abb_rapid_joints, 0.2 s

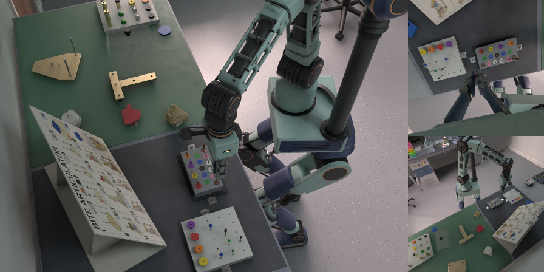R joints -49 10 5 102 -1 68 36, 290 348 135, 0 1 -100, 30 -95 -1, 6. Torso joints 238. Base. Camera 325 976 1138, 0 -60 -80, -100 1 -1
MoveAbsJ [-48.7,9.5,4.9,102.2,-0.6,67.5,36.3], vmax, fine, tool0;
g_MoveTo 6.5;
Set_torso [238.5];
Set_base [0.0,0.0,0.0];

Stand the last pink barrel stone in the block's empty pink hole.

MoveAbsJ [-46.0,7.3,3.5,106.5,-0.9,66.2,32.3], vmax, fine, tool0;
g_MoveTo 4.0;
Set_base [-0.1,-0.1,0.0];
